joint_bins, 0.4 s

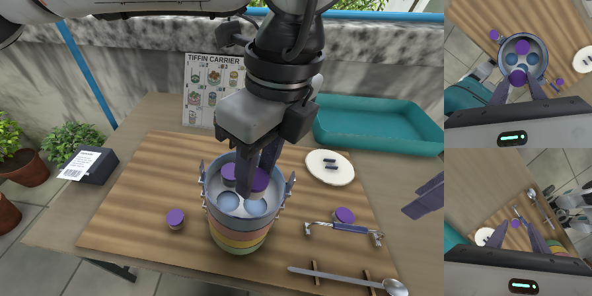R joints 122 75 -109 121 -78 96 3, 362 -342 224, 0 0 -100, -67 74 0, 55. L joints 114 10 -87 102 -65 92 -37, 332 -25 288, -1 0 -100, 77 -64 -1, 46. Torso joints 358. Base. Camera 150 9 548, 69 8 -72, 11 -99 0

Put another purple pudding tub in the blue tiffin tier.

128 128 128 128 128 128 128 110 124 120 123 120 123 123 127 84 128 128 128 128
